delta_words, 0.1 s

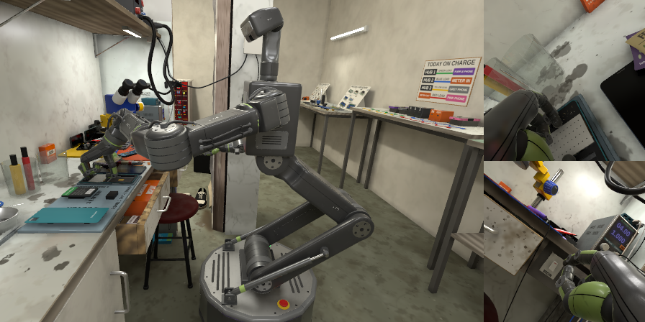R -194 434 1417, -70 70 -9, -70 -71 -9, 0, tips 33 78 95, 29 110 121, 6 40 64, -10 38 59, -22 38 54. L -444 339 804, -1 100 0, 100 1 8, 23, tips 17 -21 106, 16 -73 108, 7 -44 67, -10 -41 59, -22 -40 54. Base. Camera 1071, 2 30 95, 100 -5 0

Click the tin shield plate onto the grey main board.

Rt500499500i500500500m500500501r500500500l500500500 L right 0 open 1t500501500i500500500m500500500r500500500l500500500
